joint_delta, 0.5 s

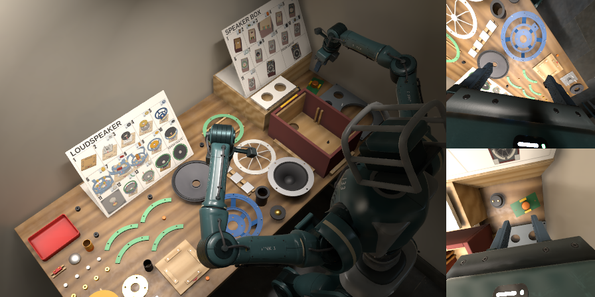R joints 109 49 -125 52 -70 71 -4, 599 -488 159, 20 -5 -98, 5 -100 6, 44. L joints 124 56 -98 104 113 -105 82, 409 270 313, 1 0 -100, -54 84 0, 110. Torso joints 376. Base. Camera -107 750 1430, 43 -40 -81, -69 -73 0

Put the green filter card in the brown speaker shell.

R344453527366544402585500 L500500500499500500500500 B500500500
